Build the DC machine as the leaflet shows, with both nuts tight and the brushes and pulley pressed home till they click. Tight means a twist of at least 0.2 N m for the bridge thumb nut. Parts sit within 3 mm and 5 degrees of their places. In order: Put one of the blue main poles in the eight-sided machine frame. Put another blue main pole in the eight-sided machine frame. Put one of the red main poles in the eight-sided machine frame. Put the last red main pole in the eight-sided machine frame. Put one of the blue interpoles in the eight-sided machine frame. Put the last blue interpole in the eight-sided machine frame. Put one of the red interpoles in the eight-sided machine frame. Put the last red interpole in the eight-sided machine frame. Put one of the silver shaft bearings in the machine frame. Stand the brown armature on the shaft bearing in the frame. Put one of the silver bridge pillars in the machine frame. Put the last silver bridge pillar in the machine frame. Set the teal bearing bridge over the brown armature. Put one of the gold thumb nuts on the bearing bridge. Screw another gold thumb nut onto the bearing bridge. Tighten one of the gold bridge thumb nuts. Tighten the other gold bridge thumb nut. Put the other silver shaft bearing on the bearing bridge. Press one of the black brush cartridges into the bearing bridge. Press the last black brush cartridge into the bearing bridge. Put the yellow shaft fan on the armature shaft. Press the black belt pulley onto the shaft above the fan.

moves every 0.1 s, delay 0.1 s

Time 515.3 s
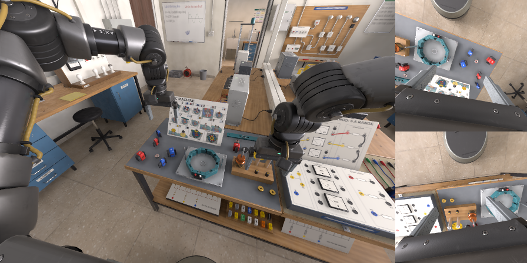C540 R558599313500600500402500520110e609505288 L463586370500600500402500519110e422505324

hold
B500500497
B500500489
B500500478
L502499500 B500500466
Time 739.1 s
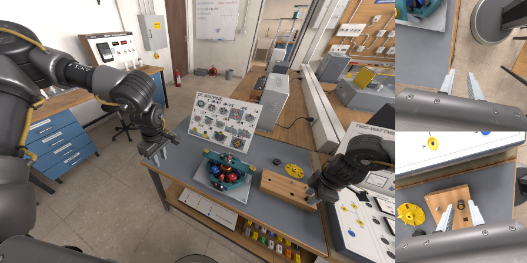C540 R619646310500600500454500411033e649547266 L465608330500600500449500414029e408516326

hold
hold
hold
R500500500500500500466
hold
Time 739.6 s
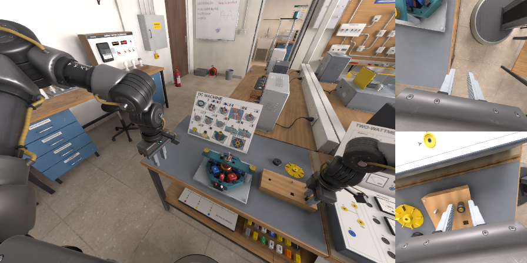C540 R619648310500600500454501411033e649549266 L465607330500600500449500414029e408515326

hold
hold
hold
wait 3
R500493500
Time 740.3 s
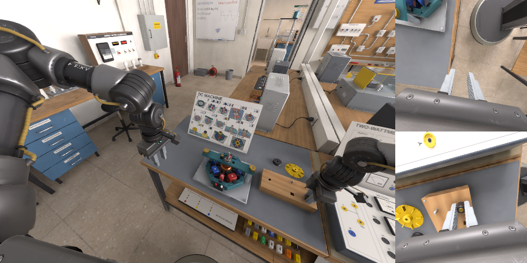C540 R619648310500600500454500411016e648549266 L465607330500600500449500414029e408515326

R500484500
R500476499
R499472500
R497468501
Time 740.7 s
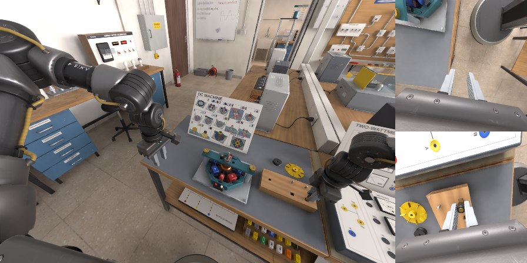C540 R619639310500600501454501411016e649545264 L465607330500600500449500414029e408515326

R493466503
R482468508
R471472514e484479521
R461477519e475472530
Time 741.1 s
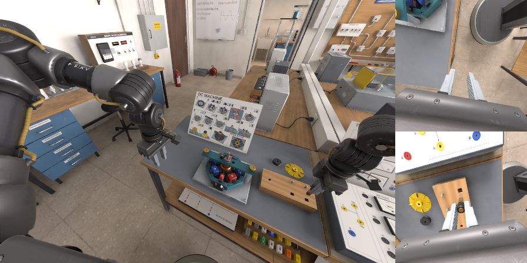C540 R614628312500600501454501411016e648539265 L464607330499600500449500414029e408515326

R456479521e470472533
R455480521e468478533
R455480521e469485531
R456481521e468486529
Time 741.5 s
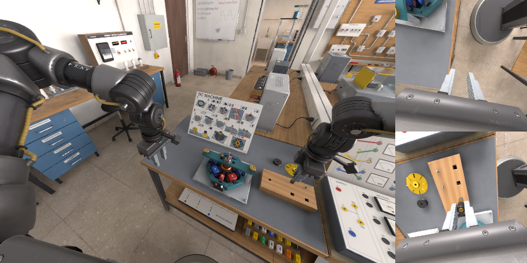C540 R596619320501600500454501411016e637529278 L465607330500600500449500414029e408515326

R456482521e466486527
R455482521e461481525
R453482522e457478524
R454484522e457482522
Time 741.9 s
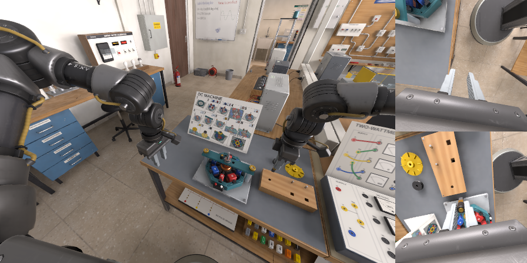C540 R578612329501600500454500411016e622522289 L464607330499600500449500414029e408515326

R453487522e457490522
R453492522e457496522
R454496522e456500521
R457500521e458503519
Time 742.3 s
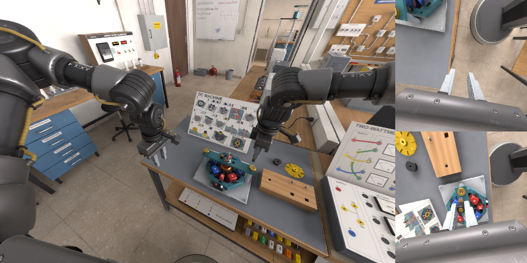C540 R559607338501600500454500411016e604518298 L465607330499600500449500414029e408515326

R462505518e462506516
R473514512
R484523507
R493523504
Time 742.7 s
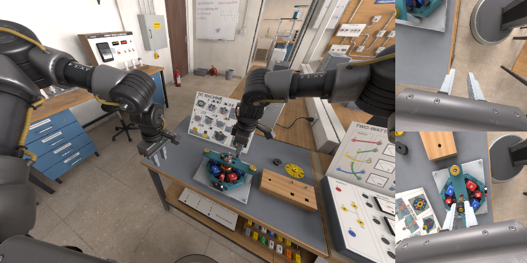C540 R545611345501600500454500411016e589520305 L465607330500600500449500414029e408515326

R499519501
R501511500
hold
hold
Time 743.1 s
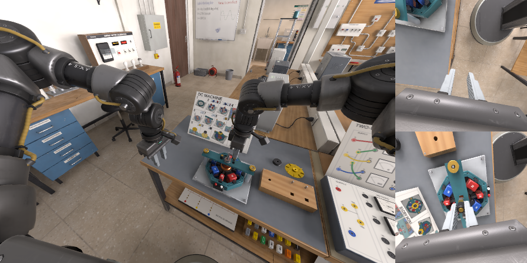C540 R544618346500600500454500411016e587526308 L465607330500600500449500414029e408515326

hold
R500500499
R500502499500501500500
R499504500
R499506500
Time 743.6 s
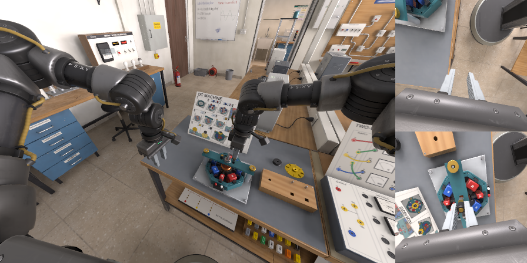C540 R544618346500600500454500411016e587526308 L465607330500600500449500414029e408515326

R500507500
R500506500501501500500
R500505500
R500506500
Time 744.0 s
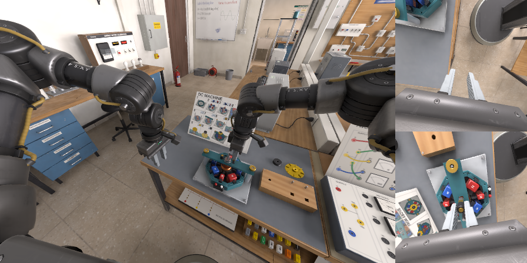C540 R544620346500600501453501412016e587528309 L465607330500600500449500414029e408515326

R500508500
R500511500
R500516500
R500516500
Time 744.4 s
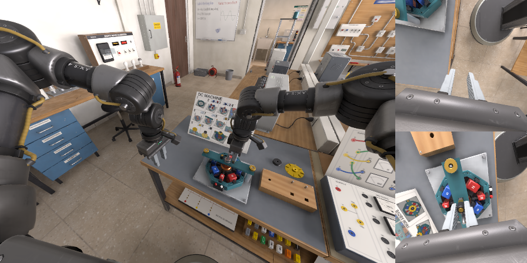C540 R544624346500600501452501412016e587531310 L465607330500600500449500414029e408515326

R500514500
R500511500
R500509500
R500507500
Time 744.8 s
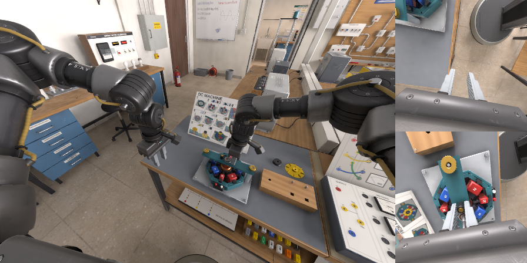C540 R544630346501600501453501412016e587534310 L465607330500600500449500414029e408515326

R500510500
R500511500
R500511500
R500509500
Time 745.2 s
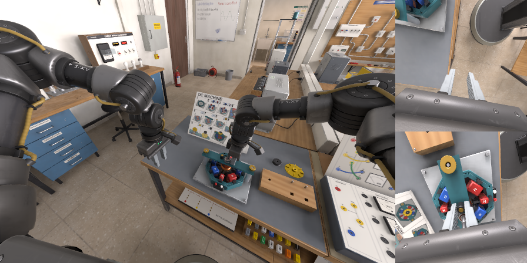C540 R544630346501600502452502412016e587535311 L465607330500600500449500414029e408515327

R500505500
R500502500
R500498500
R500496500e498494499
hold
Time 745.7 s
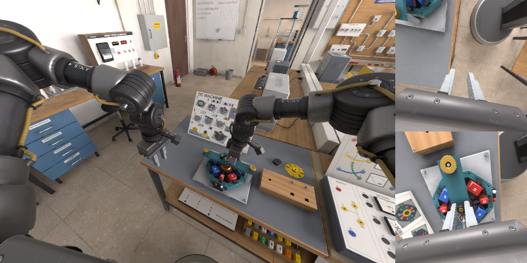C540 R544630345500600501452501412016e587534310 L465607329499600500449500414029e408515326

hold
hold
R500496500500500500512
hold
hold
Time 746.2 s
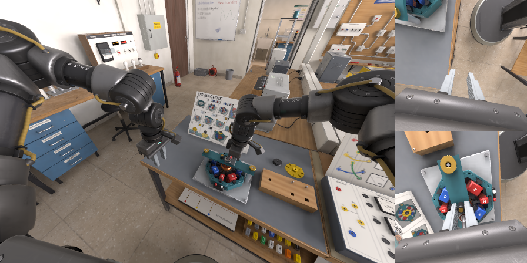C540 R544630345500600500452500412016e587534310 L465607330500600500449500414029e408515326

hold
hold
hold
hold
